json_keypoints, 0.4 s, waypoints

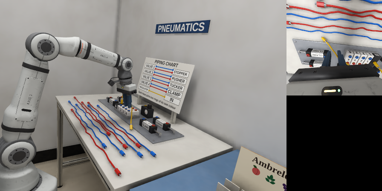R 516 -224 945, 17 -11 -98, 37 93 -4, 20. Base. Camera -343 -658 1240, 90 37 -24, 40 -91 11
{"arm": {"points": [495.6, -211.0, 1062.6, 508.2, -243.1, 945.9, 523.0, -205.5, 944.1]}, "base": [0.0, 0.0, 0.000]}

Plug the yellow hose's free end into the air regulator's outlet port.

{"arm": {"points": [474.4, -272.3, 1036.3, 471.3, -291.9, 916.2, 478.8, -252.2, 916.4]}, "base": [-0.2, 0.0, 0.000]}
